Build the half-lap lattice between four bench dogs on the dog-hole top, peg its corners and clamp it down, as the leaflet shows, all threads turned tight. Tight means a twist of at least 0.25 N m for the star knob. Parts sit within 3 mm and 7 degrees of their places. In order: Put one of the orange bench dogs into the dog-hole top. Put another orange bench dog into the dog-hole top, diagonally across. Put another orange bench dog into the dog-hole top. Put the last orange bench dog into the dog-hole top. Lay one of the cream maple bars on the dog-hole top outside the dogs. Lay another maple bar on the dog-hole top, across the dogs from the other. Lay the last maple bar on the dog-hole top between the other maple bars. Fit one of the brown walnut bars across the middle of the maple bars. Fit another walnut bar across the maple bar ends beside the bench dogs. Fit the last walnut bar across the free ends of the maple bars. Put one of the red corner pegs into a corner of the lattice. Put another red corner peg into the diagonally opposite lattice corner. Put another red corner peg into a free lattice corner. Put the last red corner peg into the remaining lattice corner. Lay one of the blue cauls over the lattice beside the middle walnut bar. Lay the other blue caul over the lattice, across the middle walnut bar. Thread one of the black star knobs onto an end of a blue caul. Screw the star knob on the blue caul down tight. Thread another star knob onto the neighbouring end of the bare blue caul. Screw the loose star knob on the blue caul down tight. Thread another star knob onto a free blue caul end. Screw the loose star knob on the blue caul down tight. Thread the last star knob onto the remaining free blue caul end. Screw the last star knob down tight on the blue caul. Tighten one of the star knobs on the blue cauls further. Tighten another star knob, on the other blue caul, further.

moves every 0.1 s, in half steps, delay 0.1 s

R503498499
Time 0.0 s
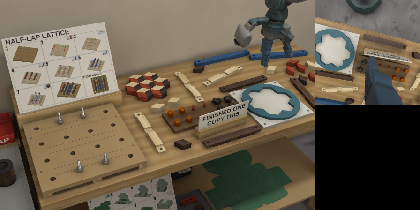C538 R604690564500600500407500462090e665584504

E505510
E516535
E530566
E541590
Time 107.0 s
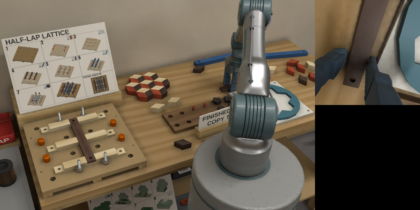C538 R593767634500600499547499412039e585638565

R497502501
hold
hold
R499496497503500499461
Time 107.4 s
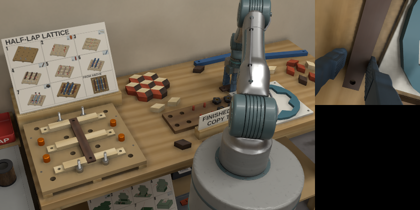C538 R593769635500600499547499412039e585639566

hold
R499496497500500500500
hold
hold
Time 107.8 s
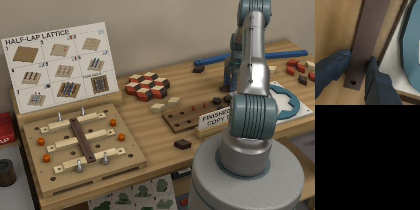C538 R593768635500600500547500412031e585639565

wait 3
R498498495
R497498494
hold
hold
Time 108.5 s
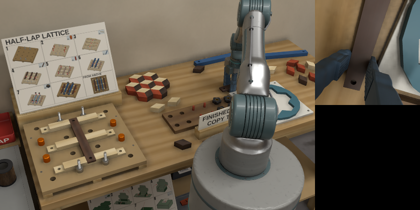C538 R593768635500600500547500412031e585639565

hold
R499484497
R499470497
R499446497
R496424495500502500500
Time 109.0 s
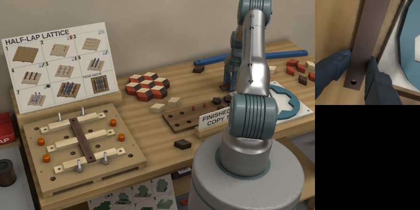C538 R593766635500600500547500412031e585637565

R477402488500506500500
R454392476500510500500
R426408461501516498500
R404432450500522500500
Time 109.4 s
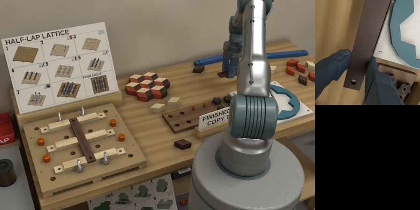C538 R586745631500600501541501409031e581623558

R389460444498524499500
R385476442497526501500
R383490439499526502500
R384494438499526502500
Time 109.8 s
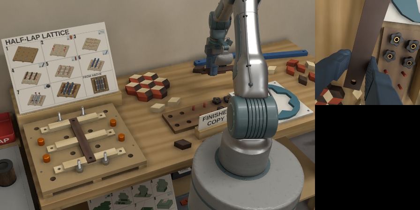C538 R563737619500600500523500403031e569611549

R383498438500526500500
R382498440500526500500
R382498438500526502500
R384496438500528502500
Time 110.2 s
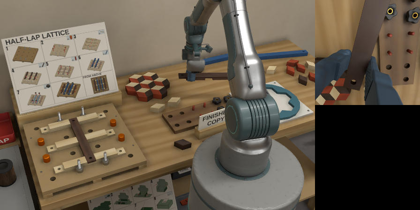C538 R538737607501600500504500400031e556606542

R383498440500528502500
R381498441500526502500
R382498439500526502500
R384498438500526500500
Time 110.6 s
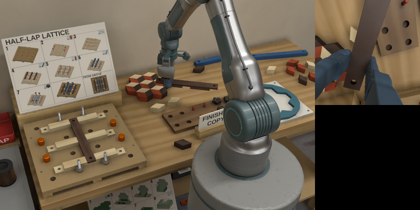C538 R516737595500600500486500401031e543604535

R384498439498526500500
R384496440499526502500
R384496441501526502500
R385498439501526502500
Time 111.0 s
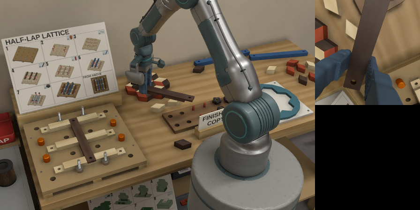C538 R487737581501600500464500407031e531605529

R384500440499526503500
R386498442499528503500
R386498441499528503500
R384498442501526502500
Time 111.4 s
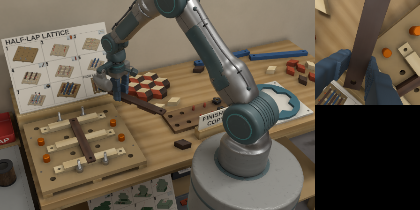C538 R462737568501600500445500416031e518609522

R386498440500526500500
R385496442498526501500
R385496442500526503500
R387498441500526503500
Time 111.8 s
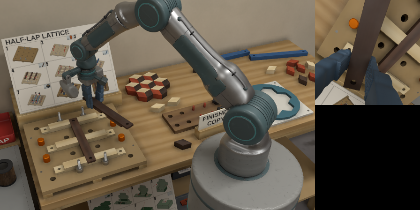C538 R437737555501600500430501429031e505616516

R386500440500526503500
R387506441500526503500
R389518444499526502500
R396530446499526502500
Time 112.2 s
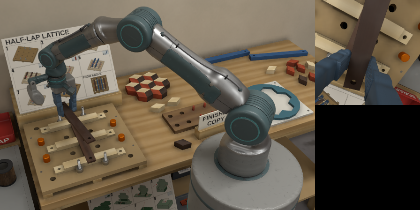C538 R412738542501600500417501444031e492629509

R416546456501520503500
R442554469501514503500
R470548484
R492532494499502502500
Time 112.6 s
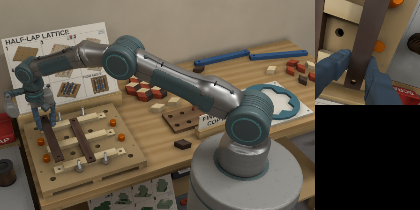C538 R395749534501600500410501456031e481650505

R503514499
hold
hold
hold
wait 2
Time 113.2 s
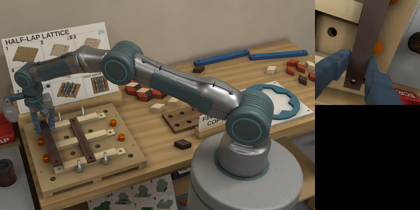C538 R395752533500600500410500456031e479654505

R506496501
R508496502
hold
hold
hold
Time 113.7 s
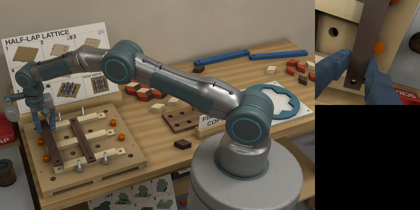C538 R395752534500600500410500456031e480654505

hold
R506498496
R506502496499502502500
R505504498
R505504498
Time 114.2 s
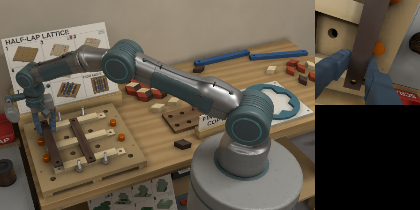C538 R395753534500600500410500457031e480653505

R505506498
R503506499
R503506499
R505506498
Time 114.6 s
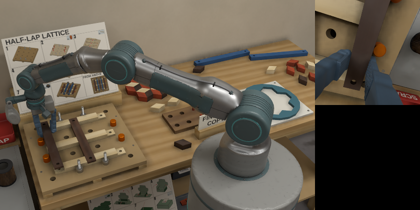C538 R395755534500600500410499457031e480654505

R505506498
R503506499
R503508499
R504506497
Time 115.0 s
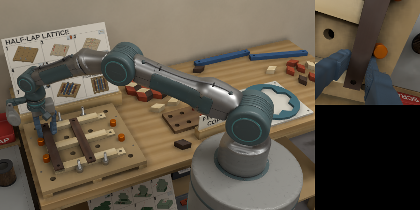C538 R396757534500600500410500457031e479655505

R504504497
R505504498
hold
hold
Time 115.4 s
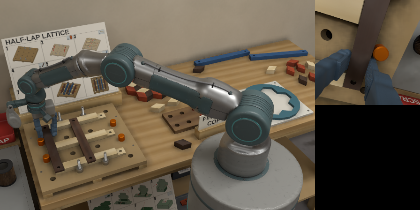C538 R396759533500600500410499457031e479657505

R503496499
hold
R503496499500500500510
R503496499500500500508
hold
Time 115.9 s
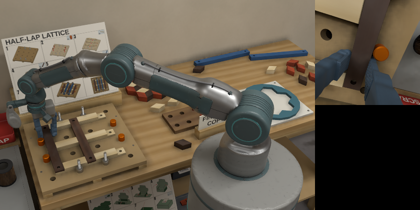C538 R396759534500600499410499457031e479657505

hold
hold
R502498496
hold
hold
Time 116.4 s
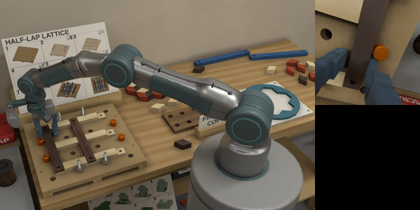C538 R395759533500600499410500457039e479658505

R503496499
hold
hold
R503484499
